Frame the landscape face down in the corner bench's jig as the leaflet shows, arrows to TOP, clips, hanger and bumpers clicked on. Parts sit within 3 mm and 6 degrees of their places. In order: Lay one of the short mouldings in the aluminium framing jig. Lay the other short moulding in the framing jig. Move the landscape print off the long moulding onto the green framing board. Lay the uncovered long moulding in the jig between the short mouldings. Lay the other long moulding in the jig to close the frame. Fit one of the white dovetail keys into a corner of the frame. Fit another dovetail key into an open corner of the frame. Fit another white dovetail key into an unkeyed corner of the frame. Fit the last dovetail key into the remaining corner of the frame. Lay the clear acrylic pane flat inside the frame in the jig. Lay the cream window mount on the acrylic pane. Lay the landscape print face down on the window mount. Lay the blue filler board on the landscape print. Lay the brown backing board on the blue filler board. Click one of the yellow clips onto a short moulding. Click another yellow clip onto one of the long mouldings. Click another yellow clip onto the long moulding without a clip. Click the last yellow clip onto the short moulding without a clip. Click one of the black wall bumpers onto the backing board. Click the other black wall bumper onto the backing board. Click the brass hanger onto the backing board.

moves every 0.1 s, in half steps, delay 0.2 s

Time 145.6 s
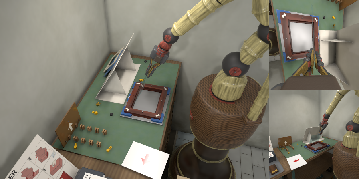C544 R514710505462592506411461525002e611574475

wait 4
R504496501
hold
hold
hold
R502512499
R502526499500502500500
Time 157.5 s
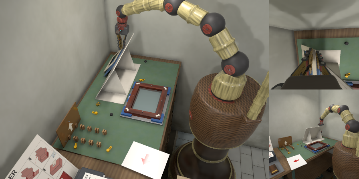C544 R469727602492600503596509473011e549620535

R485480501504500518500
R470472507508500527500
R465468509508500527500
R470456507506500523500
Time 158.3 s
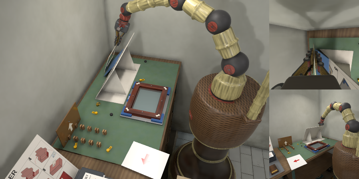C544 R461717605468594509591533474002e556610531

hold
hold
hold
R502496499501500502500
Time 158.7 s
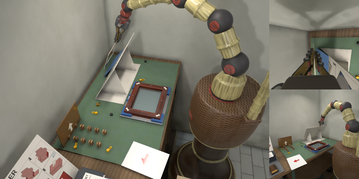C544 R462713604468594509591533474002e556609530

R504494499
hold
R505482492
R511462483
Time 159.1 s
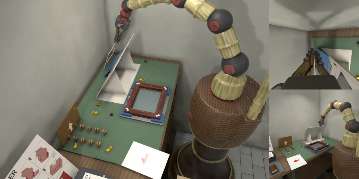C544 R462713604467594510590534474002e557609530

R517432470
R525406459
R528388454498500501500
R529380451
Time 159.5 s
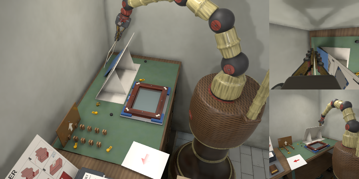C544 R464705601467594510590534474002e561600525

R530380453
R531380450
R531380450
R530380449
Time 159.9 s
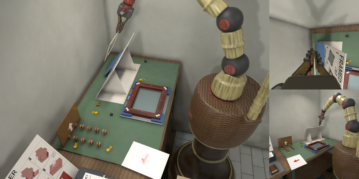C544 R469682591466594510590535474002e570588516

R533384443498500501500
R538390435
R547406423498498501500
R554422410
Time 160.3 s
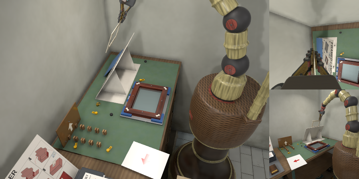C544 R475659581466594510590535474002e580577505

R560446397
R564468389496500501500
R565494387
R566514389e575490437
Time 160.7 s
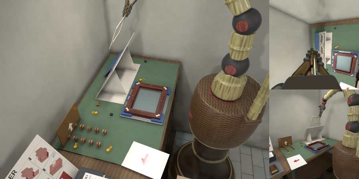C544 R485645563465593509590536475002e595569491

R562538394496498499500
R556560403
R549578414
R543596427
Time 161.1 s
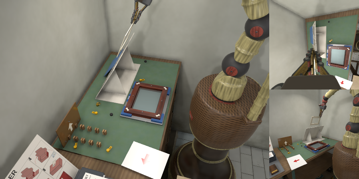C544 R498650541464593508589537474002e611567478

R537604438498500501500
R533608445
R534610447
R534612447498498501500
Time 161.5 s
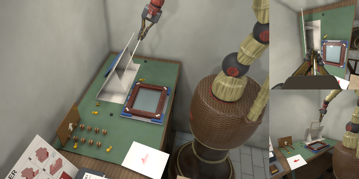C544 R505669527464593507589537474002e617569474

R534608447
R532606448
R527594456498500501500
R520580467
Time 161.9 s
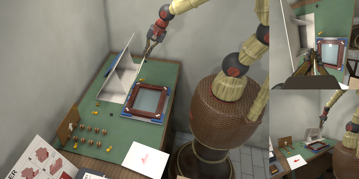C544 R512692516463593507589537475002e616572474

R513558483
R508542493
R504524499
hold
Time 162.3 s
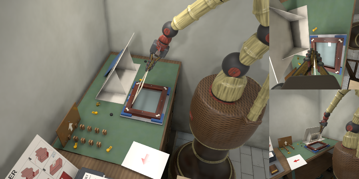C544 R515708511463593506589537474002e612574476

R503498501
hold
hold
hold
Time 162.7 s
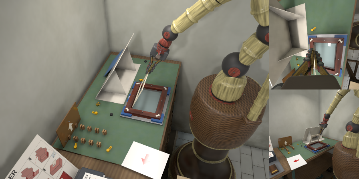C544 R515710511463593506589537474002e611574476

hold
R501498502
R501498502
R501498502
hold
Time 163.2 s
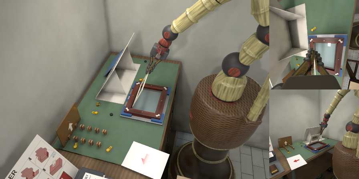C544 R515710511463593506589537474002e611574476

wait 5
R501496497
R501496496500502500500
R502510495
R502524499
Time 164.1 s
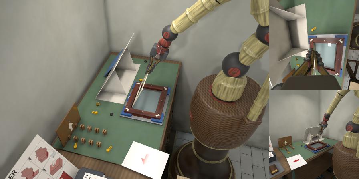C544 R515710510464593506589537474002e611574476

R503522503
R501508508
R503498509
R503498508
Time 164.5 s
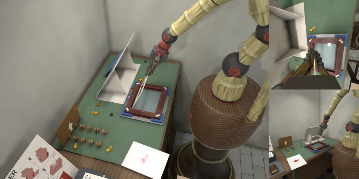C544 R514714511464593507589537473002e608575477

R501498502502502499500
R499498496504502499500
R498502494506502498500
R495504493506502500500
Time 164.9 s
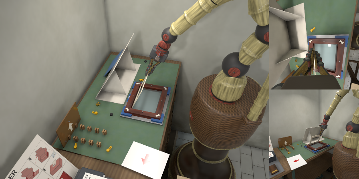C544 R514714511464593508589537473002e607575478

R493508494
R493508494502502499524
hold
R500500500500500500500
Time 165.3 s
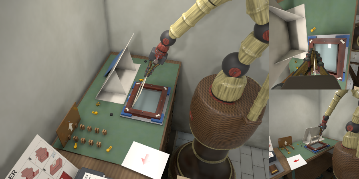C544 R513716510465593511589537473002e604575478

hold
hold
hold
hold
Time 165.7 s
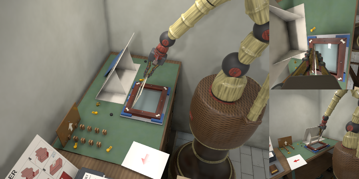C544 R513716510465593511589537473017e604575478

R502496499
hold
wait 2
R520508497
R539520490
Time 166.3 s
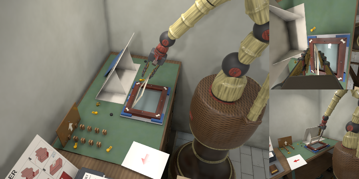C544 R513716510465593511589537473030e604575478

R558534485
R562542484
R560556484
R550564486
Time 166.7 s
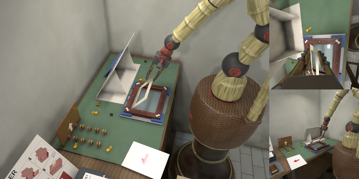C544 R522722507465593511589537473030e607576477

R537566491
R526560495
R520544497
R518528498
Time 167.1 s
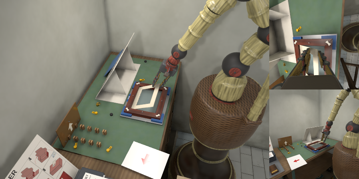C544 R530736505465593511589536473030e605582478

R518510498
R519500495
R521480494
R521466494
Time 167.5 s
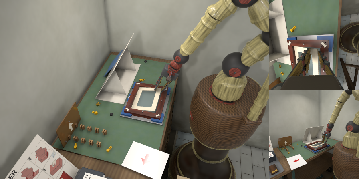C544 R533740504465593511589537473030e608586477

R518460498
R516466498
R508480499
R504492501
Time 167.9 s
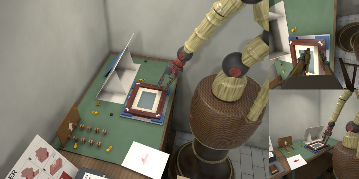C544 R536733503465593511589537473030e613581475

hold
hold
hold
R500496483501486497487
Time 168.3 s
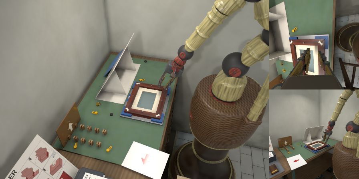C544 R537732503465593511589537473030e613580475

R498496460503472490500e493494498
R494494436505456485500e483490500
R492494420508444480500
R492496409510436479500
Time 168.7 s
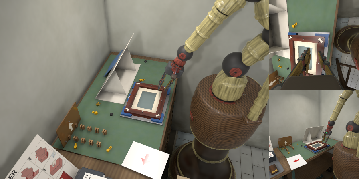C544 R536732496469595508594532489025e612579475

R494496407511434479500
R496496408513434478500
R499498409514432480500
R499502411517432481500
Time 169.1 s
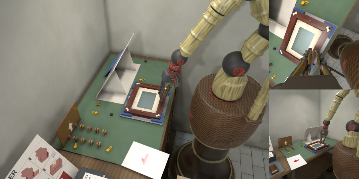C544 R534731478481598506593516534017e607578473

R499502411518434480500
R500504413521434482500
R501504415522434485500
R506506417525436487500
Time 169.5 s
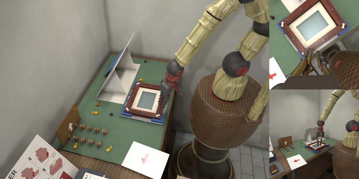C544 R534732461490599513569497573017e599579467

R506504417527436488500
R506506417528436490500
R503508416530436493500
R506510417530438495500
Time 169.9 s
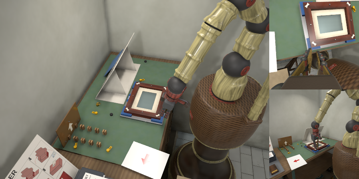C544 R534734444489595528530476592017e593582456

R508510416531438497500
R510512416532438501500
R509512414533438503500
R510514411534440507500
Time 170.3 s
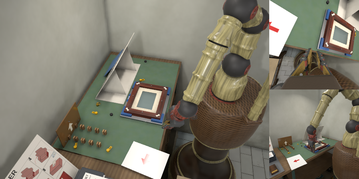C544 R535736426476587542489454588017e591588440

R509514409533440509500
R513518408532440512500
R515518407533440514500
R517520407531442516500
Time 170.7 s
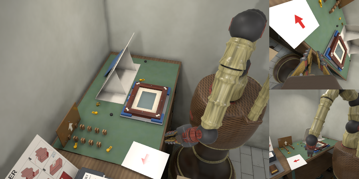C544 R536740408452574547460434563017e594597422

R515522407530444517500
R509526424523454515500
R502532448517466511500
R494534479509480507500
